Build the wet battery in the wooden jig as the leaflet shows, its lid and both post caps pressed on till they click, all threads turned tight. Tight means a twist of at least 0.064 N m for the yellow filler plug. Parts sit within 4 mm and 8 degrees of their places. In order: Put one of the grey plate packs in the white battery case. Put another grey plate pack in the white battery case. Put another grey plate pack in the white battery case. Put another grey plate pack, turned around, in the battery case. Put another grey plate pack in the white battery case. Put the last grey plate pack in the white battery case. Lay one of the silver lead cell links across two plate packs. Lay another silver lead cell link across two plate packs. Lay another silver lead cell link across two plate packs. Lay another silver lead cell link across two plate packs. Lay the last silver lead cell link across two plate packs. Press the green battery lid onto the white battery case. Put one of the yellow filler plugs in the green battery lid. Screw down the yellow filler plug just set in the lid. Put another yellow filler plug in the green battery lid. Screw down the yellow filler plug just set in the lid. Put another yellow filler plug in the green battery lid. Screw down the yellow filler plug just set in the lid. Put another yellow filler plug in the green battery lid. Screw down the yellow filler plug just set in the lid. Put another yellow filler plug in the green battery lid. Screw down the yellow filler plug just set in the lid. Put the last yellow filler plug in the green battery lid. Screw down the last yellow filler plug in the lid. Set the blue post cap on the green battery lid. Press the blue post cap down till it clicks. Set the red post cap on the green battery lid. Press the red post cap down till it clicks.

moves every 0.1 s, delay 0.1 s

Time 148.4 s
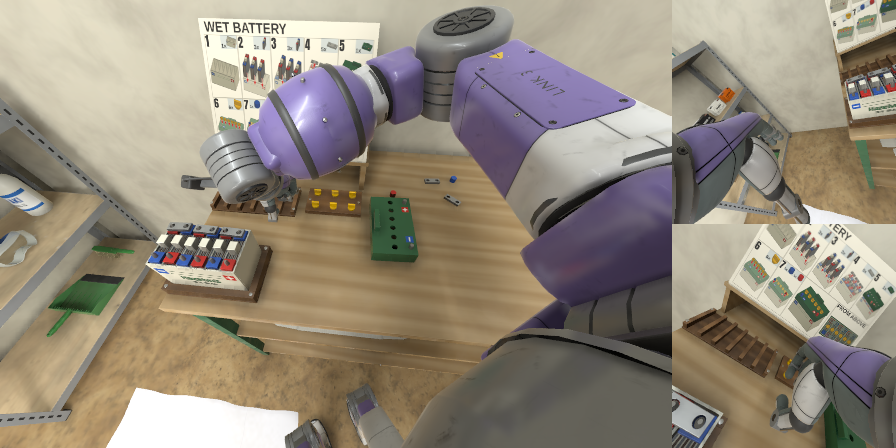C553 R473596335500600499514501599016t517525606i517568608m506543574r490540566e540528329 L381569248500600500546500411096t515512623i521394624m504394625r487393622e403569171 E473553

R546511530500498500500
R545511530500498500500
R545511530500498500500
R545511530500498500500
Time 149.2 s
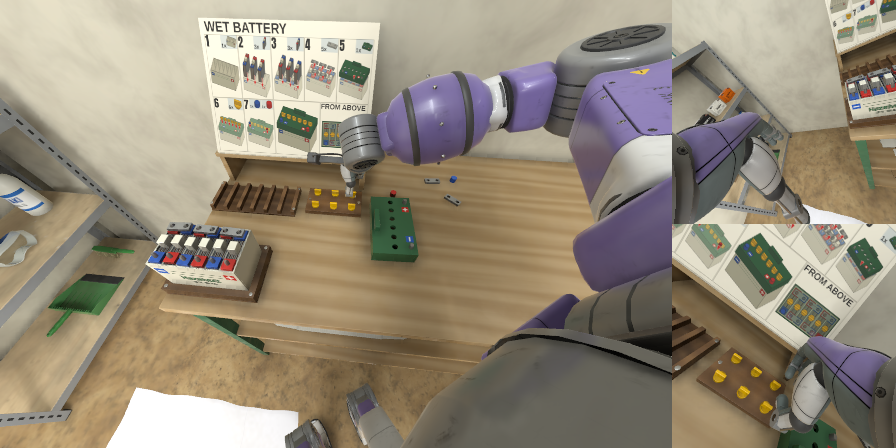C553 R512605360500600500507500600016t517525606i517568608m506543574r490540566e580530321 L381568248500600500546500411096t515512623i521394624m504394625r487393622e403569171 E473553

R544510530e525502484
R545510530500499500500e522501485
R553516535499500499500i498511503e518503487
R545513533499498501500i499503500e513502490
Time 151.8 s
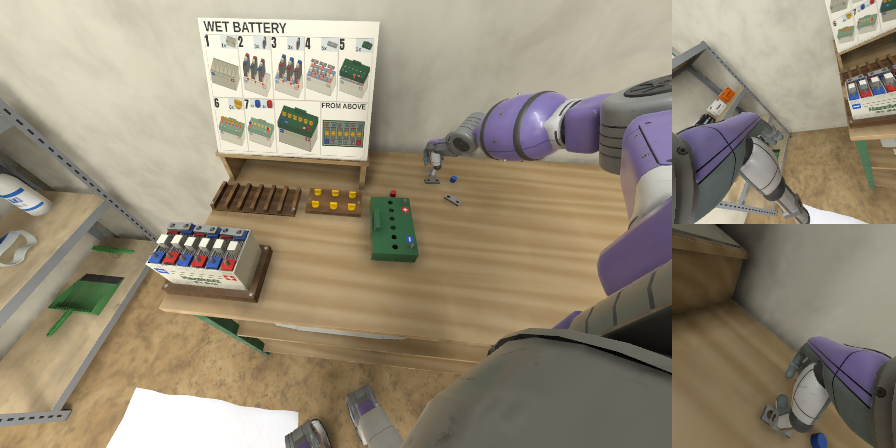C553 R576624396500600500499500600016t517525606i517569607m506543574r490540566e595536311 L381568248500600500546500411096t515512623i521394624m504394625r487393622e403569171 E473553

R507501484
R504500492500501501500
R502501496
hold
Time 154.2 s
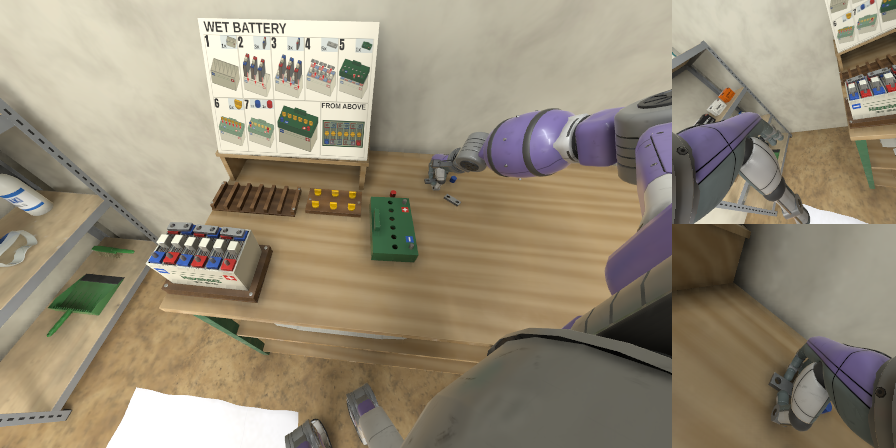C553 R580631389500600500503500600007t518530606i518562607m506543574r490540566e598537308 L381569248500600500546500411096t515512623i521394624m504394625r487393622e403569171 E473553

R500501500t500499500i500499500
Rt500502499i500498499m500500499r500500499
Rt500504498i500497498m500500497r500500497
hold
Rt501504498i501495498m500500497r500500497
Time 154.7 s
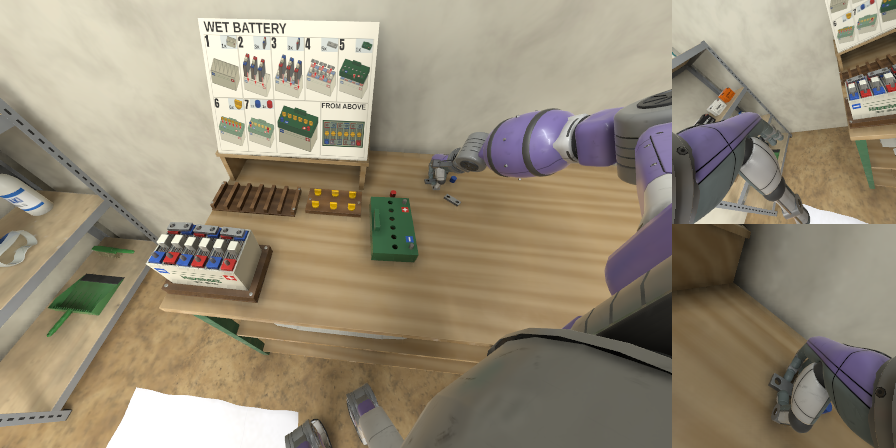C553 R580631389500600500503500600006t518531606i518561607m507543573r490540564e598537308 L381569248500600500546500411096t515512623i521394624m504394625r487393622e403569171 E473553

R500501500m500500497r500500497
Rt500504499m500500497
Rm500500497r500500497
hold
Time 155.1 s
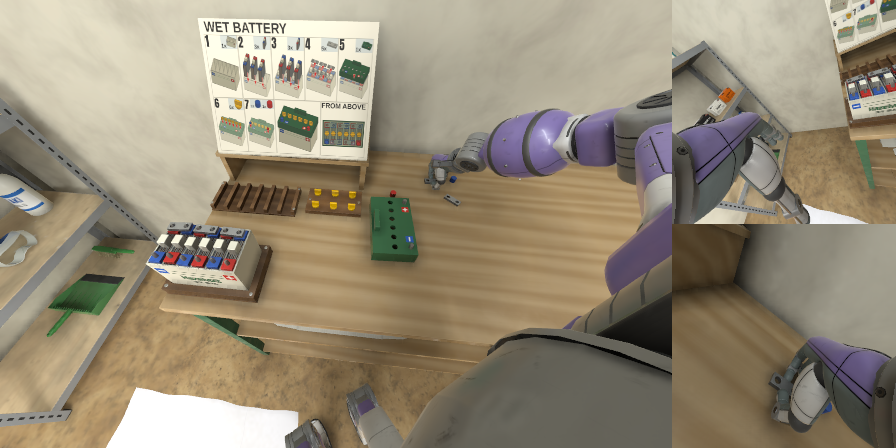C553 R580631389500600500503500600005t518532606i518561607m507543569r490540561e598537308 L381569248500600500546500411096t515512623i521394624m504394625r487393622e403569171 E473553

Rm500500497r500501497
hold
Rt500504498m500500497
Rm500501498r500501499
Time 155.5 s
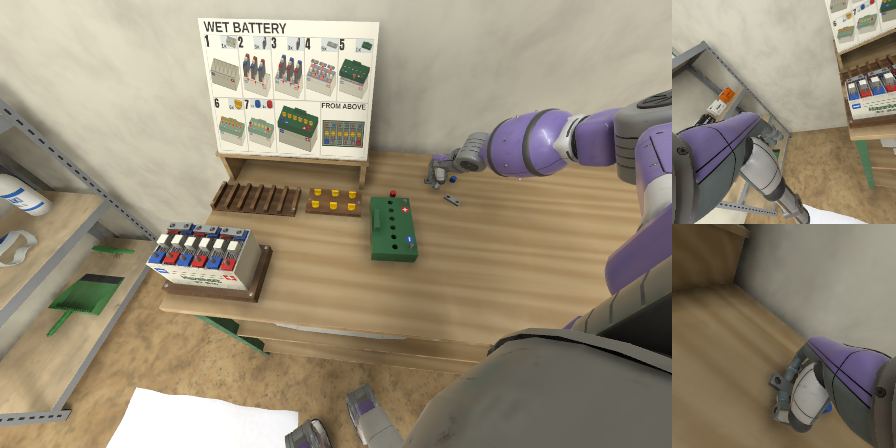C553 R580631389500600500503500600006t518532606i518561607m507543565r490541557e598537308 L381569248500600500546500411096t515512623i521394624m504394625r487393622e403569171 E473553

hold
R500498500
R499495499m500501499r500501499
R494489497
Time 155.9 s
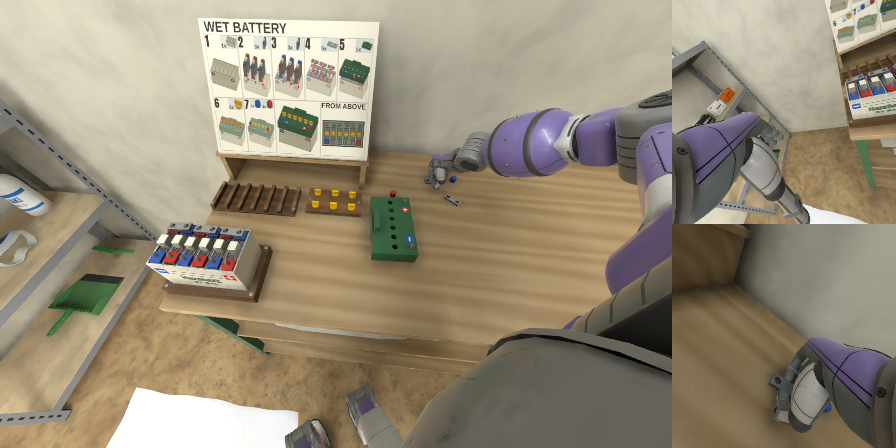C553 R580631389500600500503500600006t518532606i518561608m507544563r490542557e598537308 L381569248500600500546500411096t515512623i521394624m504394625r487393622e403569171 E473553

R487481493
R478477488
R467477482
R459482477500501500500
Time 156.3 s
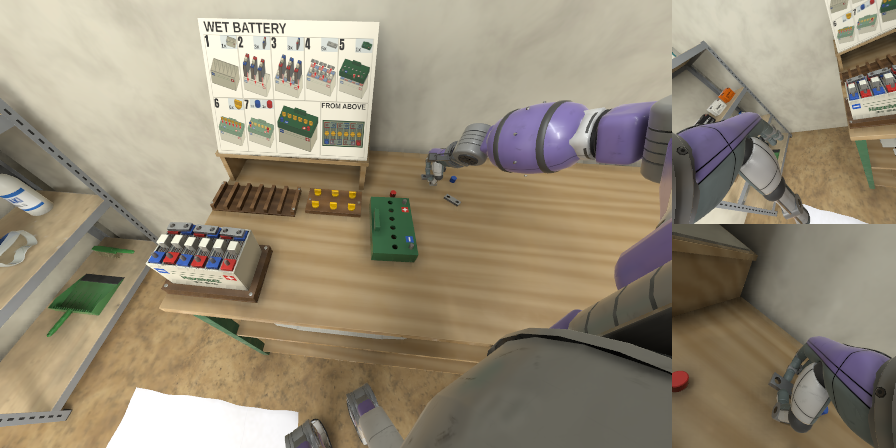C553 R572623385500600500503500600006t518532606i518561608m507545563r490543556e601534305 L381569248500600500546500411096t515512623i521394624m504394625r487393622e403569171 E473553

R455486475
R451488473
R452489474499501500500e492497509
R451489473e487498513
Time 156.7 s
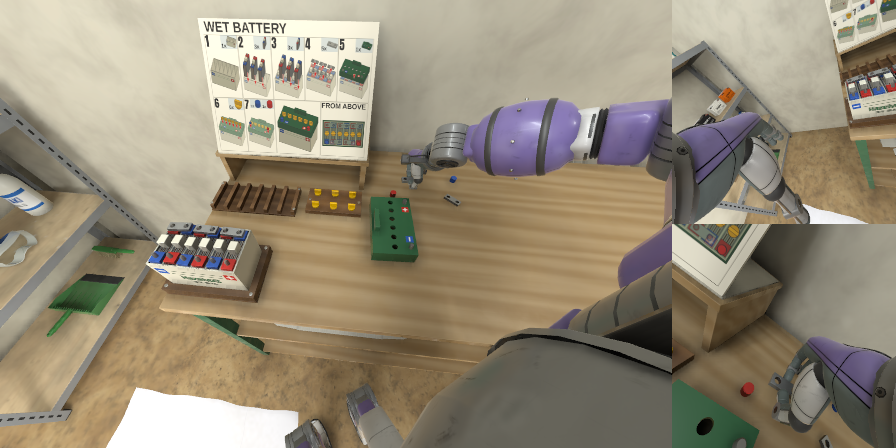C553 R553617374500600500505500600006t518532606i518561608m507545563r490543556e603534304 L381569248500600500546500411096t515512623i521394624m504394625r487393622e403569171 E473553

R453488474e484498515
R453489473
R453490473
R453489474500501500500
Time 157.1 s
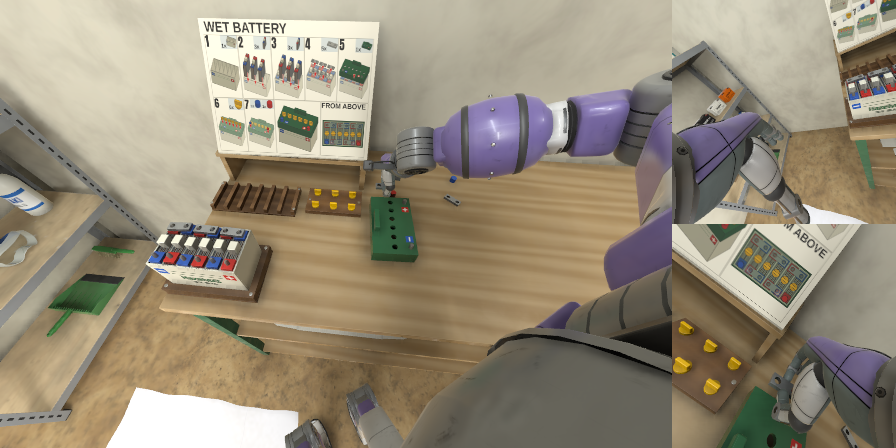C553 R532612363500600500505500600006t518532606i518561608m507545563r490543556e596533310 L381569248500600500546500411096t515512623i521394624m504394625r487393622e403569171 E473553

R452489473
R452489473e462498523
R451489473499501500500
R451488474
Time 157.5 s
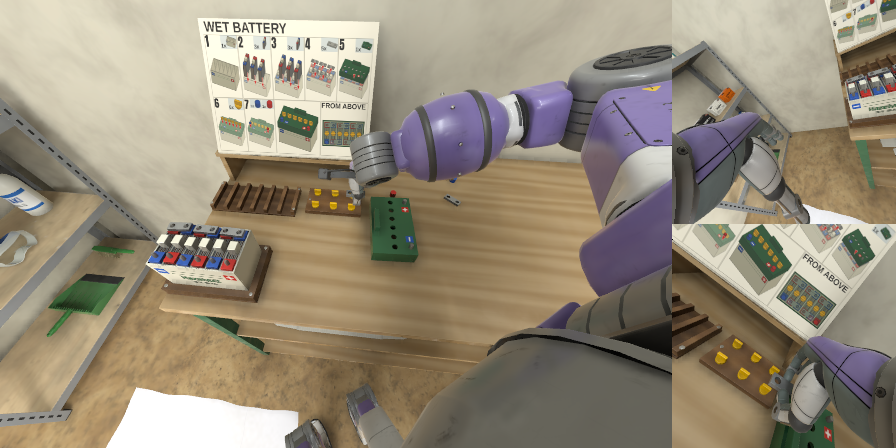C553 R511607351500600500506500600006t518532606i518561608m507545563r490543556e584533319 L381569248500600500546500411096t515512623i521394624m504394625r487393622e403569171 E473553

R453489474
R453489474500500500500e451500515
R452489473500501500500e447498512
R452488474e446499508
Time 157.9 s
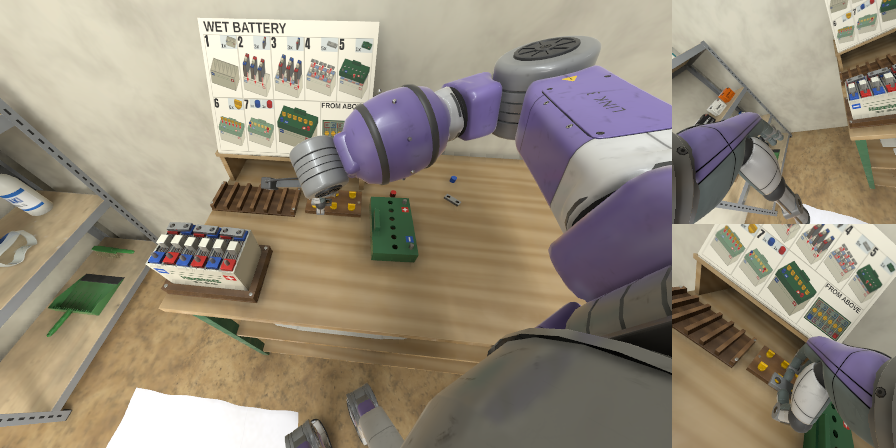C553 R491602340500600500508500600006t518532606i518561608m507545563r490543556e564533327 L381568248500600500546500411096t515512623i521394624m504394625r487393622e403569171 E473553

R453488474e447500504
R453489473e446501500
R452488473500501500500e445500495
R452489474e446500491
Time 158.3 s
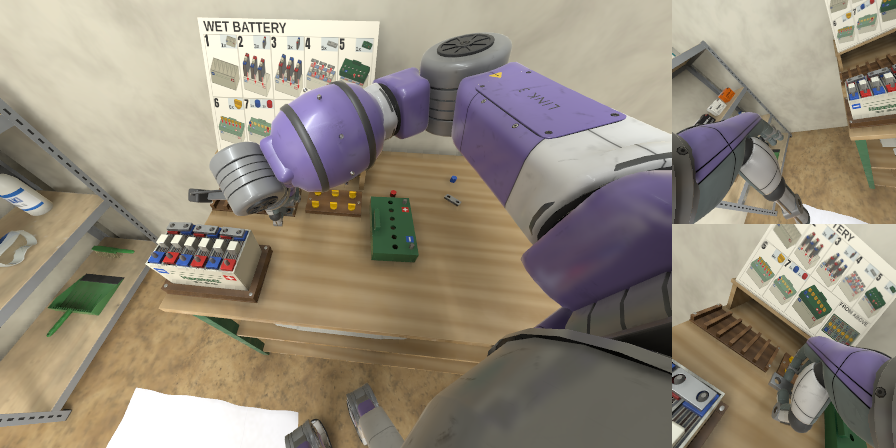C553 R470597328500600500509500600006t518532606i518561608m507545563r490543556e540533329 L381568248500600500546500411096t515512623i521394624m504394625r487393622e403569171 E473553

R452490474e446493488
R453492473e447488484
R452492473e449492479
R452495473500501501500e451499475
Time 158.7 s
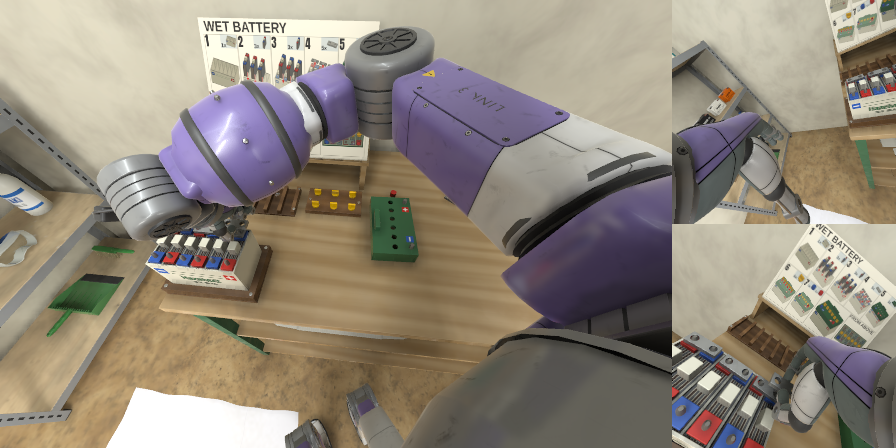C553 R450593317500600500510500600006t518532606i518561608m507545563r490543556e517531324 L381568248500600500546500411096t515512623i521394624m504394625r487393622e403569171 E473553

R453499474e455508473
R457501476e461512473
R465505480e469514475
R477508487e480512482
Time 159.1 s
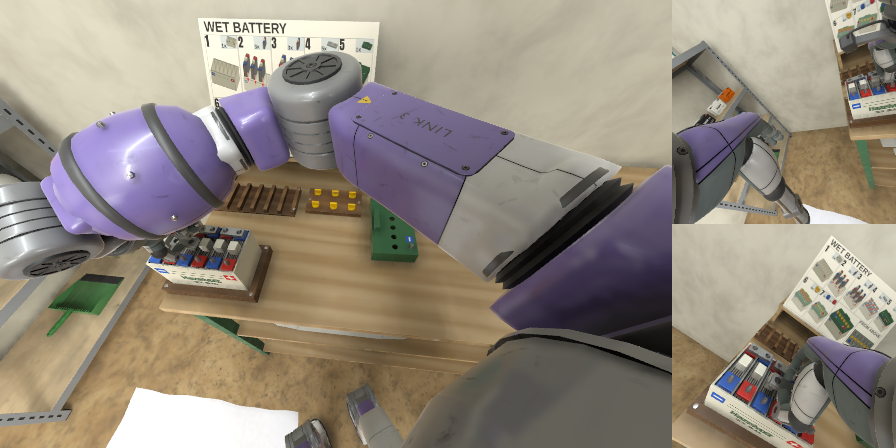C553 R430593307500600500511500599006t518532606i518561608m507545563r490543556e497533313 L381569248500600500546500411096t515512623i521394624m504394625r487393622e403569171 E473553

R488508493
R495506498
hold
hold
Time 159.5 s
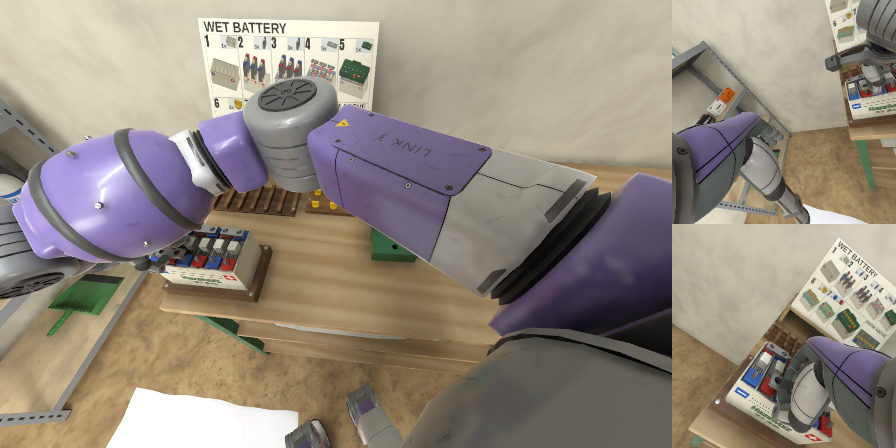C553 R425596304500600500511500599006t518532606i518561608m507545563r490543556e491537308 L381569248500600500546500411096t515512623i521394624m504394625r487393622e403569171 E473553

R501500500500501500500
hold
hold
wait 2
R500500500500501500500
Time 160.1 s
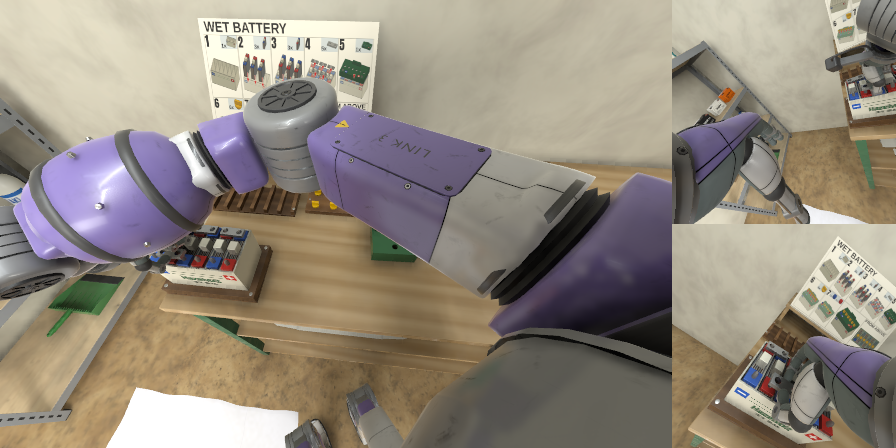C553 R425596304500600500511500599006t518532606i518561608m507545563r490543556e491537307 L381569248500600500546500411096t515512623i521394624m504394625r487393622e403569171 E473553

R499501500500504500500
R499503500500505500500
R500505500500504500500
R501506500500503500500
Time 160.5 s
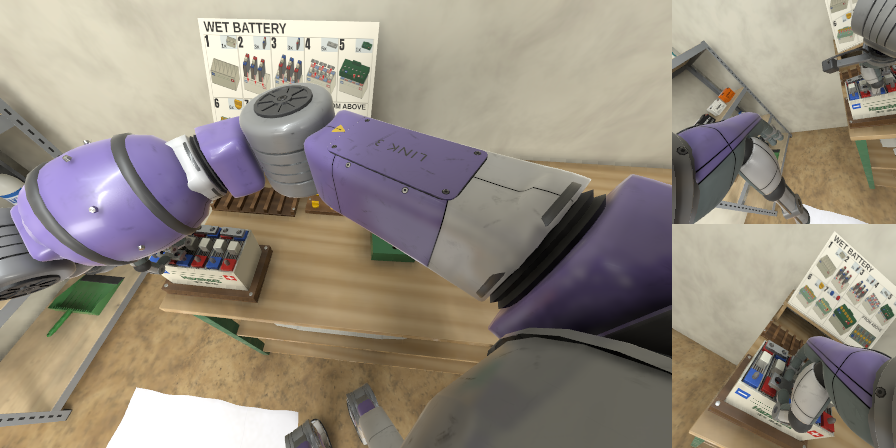C553 R425597304500600500516500599006t518532606i518561608m507545563r490543556e490538306 L381569248500600500546500411096t515512623i521394624m504394625r487393622e403569171 E473553

hold
R500501500
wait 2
Rt500502499i501497499
Rt500501500i500499500
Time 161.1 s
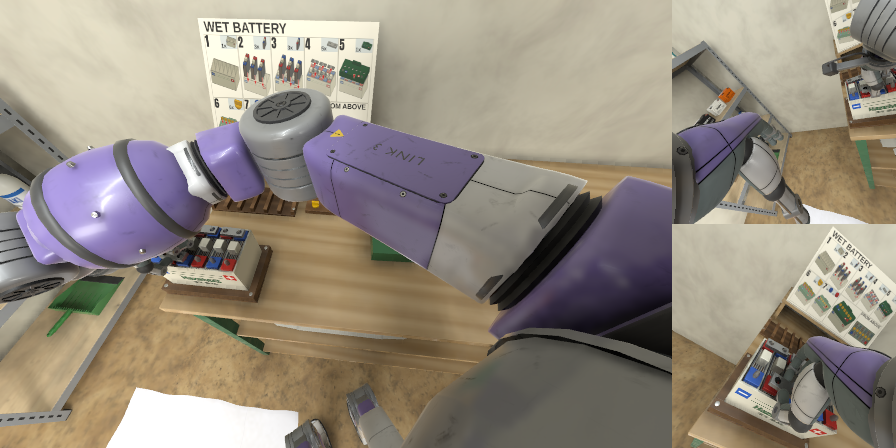C553 R425598304500600500518500598006t518532606i518561608m507545563r490543556e490539306 L381569248500600500546500411096t515512623i521394624m504394625r487393622e403569171 E473553

Rt500499500i500501500
Rt500498500i500502499
Rt500497501i500502500
Rt500496500i500504500m500500501r500500501
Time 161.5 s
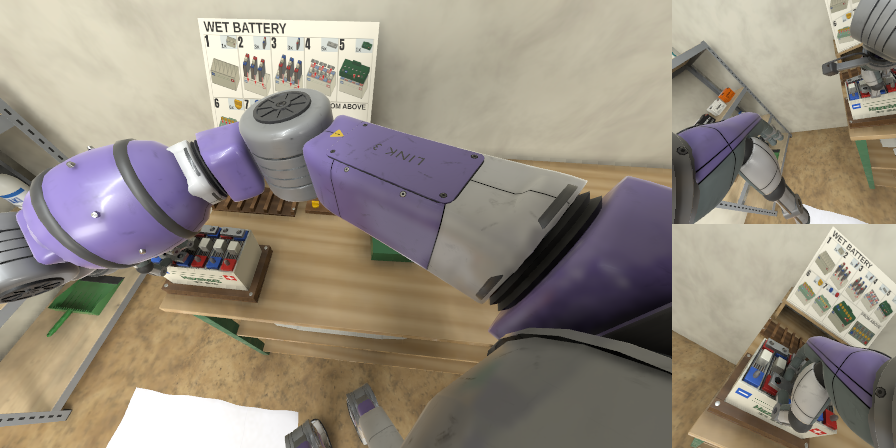C553 R425598304500600500518500598008t518531606i518562608m507545563r490543556e490539306 L381569248500600500546500411096t515512623i521394624m504394625r487393622e403569171 E473553

Rt499495500i499505500m500499505r500499505
Rm500498507r500497506
Rm500498508r500498507
Rm500500506r500499505
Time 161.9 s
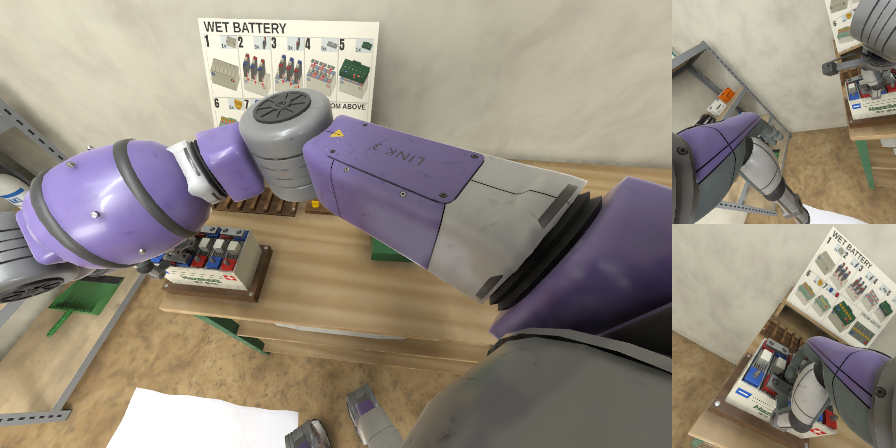C553 R425598304500600500518500598015t517526606i518567607m507544567r490541560e490539306 L381569248500600500546500411096t515512623i521394624m504394625r487393622e403569171 E473553

R500498500m500500504r500500504
R501495501
R504490502m500500502
R508486504500501500500
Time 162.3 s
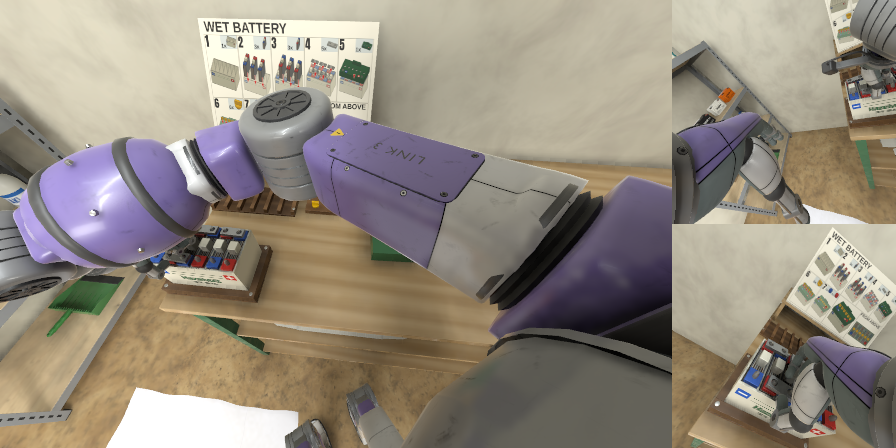C553 R425597304500600500518500598016t517525606i517568607m507543573r490540565e490538306 L381569248500600500546500411096t515512623i521394624m504394625r487393622e403569171 E473553

R514485507500502500500
R518488509500502500500
R523494511500503500500
R528499514500503499500e522495518
